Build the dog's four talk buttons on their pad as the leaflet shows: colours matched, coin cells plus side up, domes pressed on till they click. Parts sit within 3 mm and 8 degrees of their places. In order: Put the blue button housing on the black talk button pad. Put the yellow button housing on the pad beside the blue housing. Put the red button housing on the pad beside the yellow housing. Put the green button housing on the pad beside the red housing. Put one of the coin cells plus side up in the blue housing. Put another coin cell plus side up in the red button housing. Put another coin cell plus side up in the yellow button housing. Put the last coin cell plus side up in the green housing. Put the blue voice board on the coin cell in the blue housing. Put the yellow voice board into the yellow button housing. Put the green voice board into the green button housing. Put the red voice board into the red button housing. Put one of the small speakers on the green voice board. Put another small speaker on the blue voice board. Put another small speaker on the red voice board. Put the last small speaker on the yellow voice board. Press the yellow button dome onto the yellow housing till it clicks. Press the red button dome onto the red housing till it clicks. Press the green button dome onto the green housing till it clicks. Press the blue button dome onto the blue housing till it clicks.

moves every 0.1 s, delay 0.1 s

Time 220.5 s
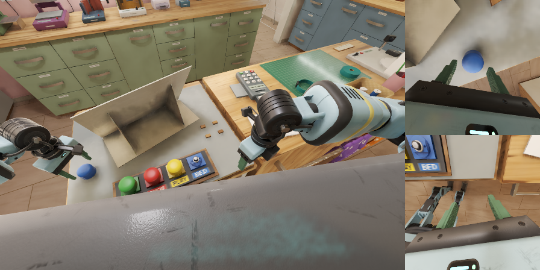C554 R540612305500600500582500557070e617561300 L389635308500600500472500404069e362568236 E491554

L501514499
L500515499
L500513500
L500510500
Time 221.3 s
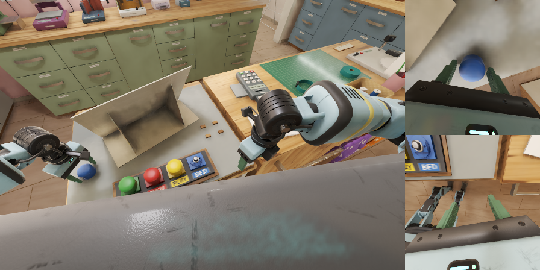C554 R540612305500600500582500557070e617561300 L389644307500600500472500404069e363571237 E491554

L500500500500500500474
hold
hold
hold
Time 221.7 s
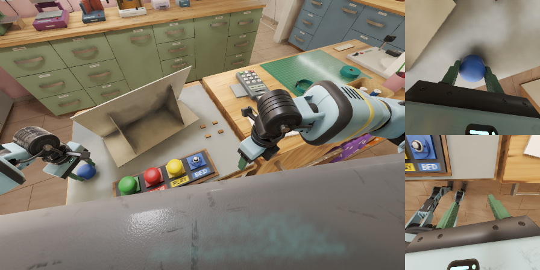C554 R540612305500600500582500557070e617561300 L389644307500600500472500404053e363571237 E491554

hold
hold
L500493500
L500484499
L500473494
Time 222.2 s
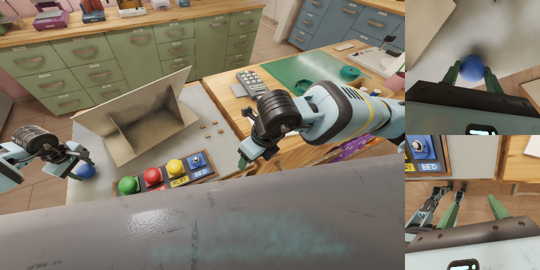C554 R540612305500600500582500557070e617561300 L389640307500600500472500404053e363569236 E491554

L502467486
L508474472
L516485464
L531492475
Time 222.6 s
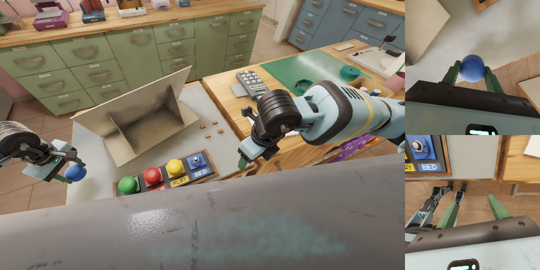C554 R540612305500600500582500557070e617561300 L393629296499600501472501404053e359561228 E491554

L545494492499501499500
L552496504
L552496510
L551495512
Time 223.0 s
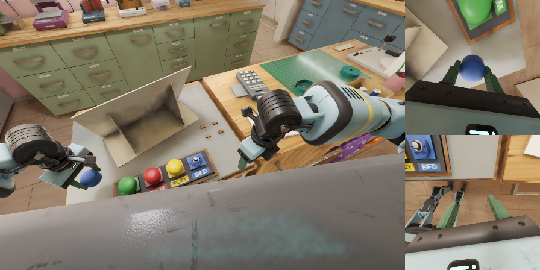C554 R540612305500600500582500557070e617561300 L414627296500600500471500404053e363569238 E491554

L551495513
L551495514
L550495514
L550495514
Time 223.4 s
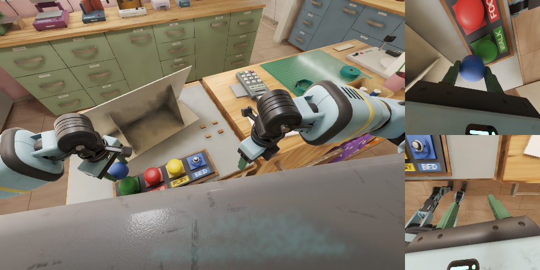C554 R540612305500600500582500557070e617561300 L436625302500600500471500404053e375579256 E491554

L550495514e534508540
L550496514500500499500e533498541
L551496514e534490541
L551496514e537490538
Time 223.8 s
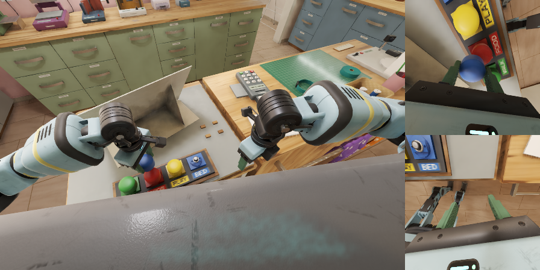C554 R540612305500600500582500557070e617561300 L459623308500600500471500404053e390579274 E491554

L550495513e541495532
L550498512
L550500512
L547503511
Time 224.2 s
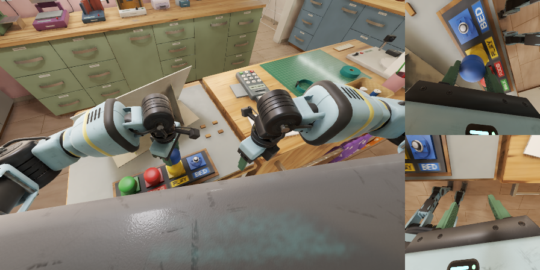C554 R540612305500600500582500557070e617561300 L481622314500600500471500404053e410578287 E491554

L541506509
L529510506
L518512503
L508509501
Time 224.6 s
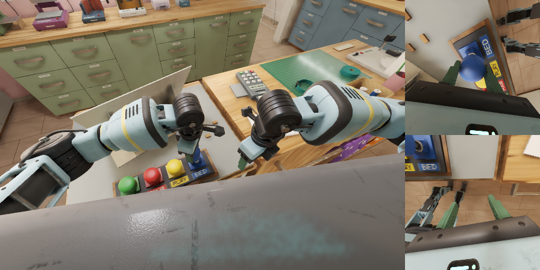C554 R540612305500600500582500557070e616561300 L494626317500600500471500404053e422580291 E491554

L502504500
hold
hold
hold
L500500500499499500500
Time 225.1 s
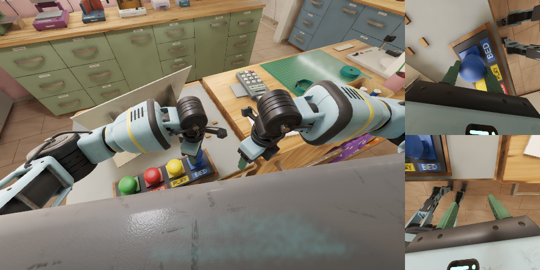C554 R540612305500600500582500557070e617561300 L495627317500600500471501404053e423580291 E491554

hold
L500500500500500500500
hold
hold
L500505501
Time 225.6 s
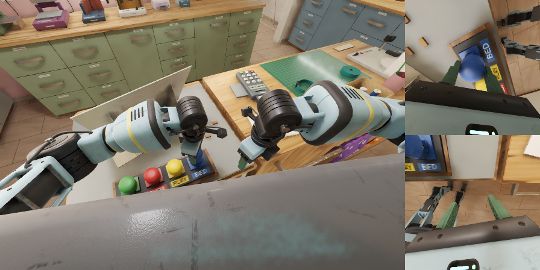C554 R540612305500600500582500557070e617561300 L495627317500600500472500404053e423580291 E491554

L500510501
L500513500
L500514500
L500512500
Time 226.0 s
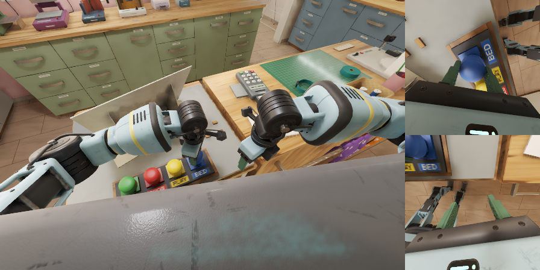C554 R540612305500600500582500557070e617561300 L495632317500600500471500404053e423582290 E491554

L500510500
L500509500
L500508500
L500507500
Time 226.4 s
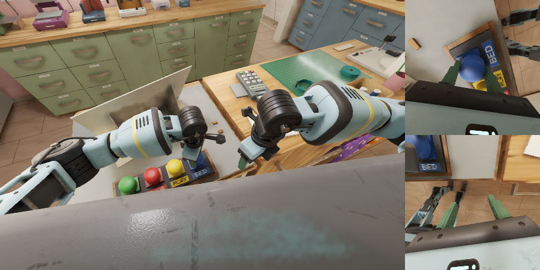C554 R540612305500600500582500557070e617561300 L495636317500600500472500404053e423584289 E491554

L500508500
L500510500
L500511500
hold
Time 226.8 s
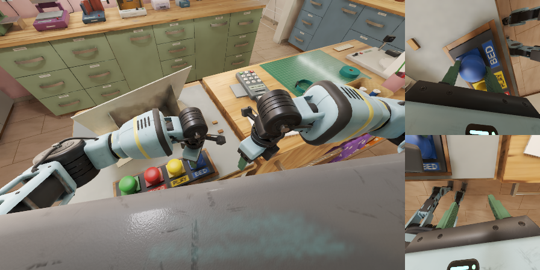C554 R540612306500600500582500557070e617561301 L495637318500600501471501404053e424584289 E491554

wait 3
L499506500
L499501500
L500498500
L500495500
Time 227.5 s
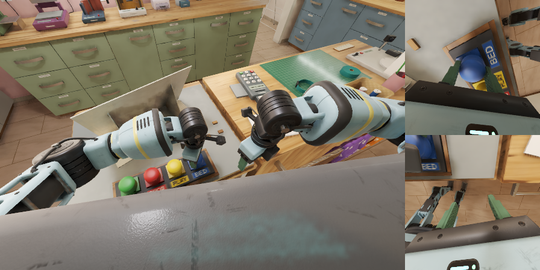C554 R540612305500600500582500558070e617561300 L495636317500600500471500404053e423584289 E491554

L500495500
hold
hold
L500500500
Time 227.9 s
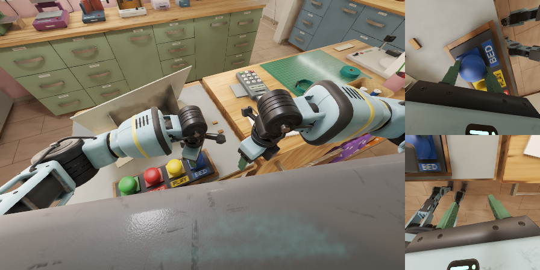C554 R540612305500600500582500557070e617561300 L495635317500600500472500404053e423583289 E491554

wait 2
L500502500
L500503500
L500503500
L500502500500500500510
